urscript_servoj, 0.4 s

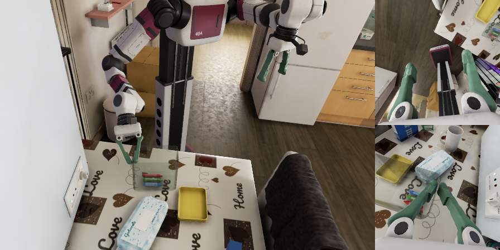R joints -19 43 99 9 -30 49, 402 -525 139, 77 -27 -58, -39 -91 -11, 2. L joints 96 -3 27 -160 115 -150, 526 -57 407, 0 0 -100, 0 -100 0, 100. Torso joints 837. Camera 942 -767 739, -60 52 -60, 60 80 9
servoj([-0.3310, 0.7519, 1.7360, 0.1509, -0.5249, 0.8578]) # right
rq_move(250) # right
servoj([1.6671, -0.0520, 0.4733, -2.7939, 2.0063, -2.6216]) # left
rq_move(0) # left
set_torso([0.837])

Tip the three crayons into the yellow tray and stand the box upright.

servoj([-0.2819, 0.8091, 1.9246, 0.1367, -0.8605, 1.0158]) # right
rq_move(254) # right
servoj([1.6694, -0.0493, 0.4636, -2.7928, 2.0003, -2.6259]) # left
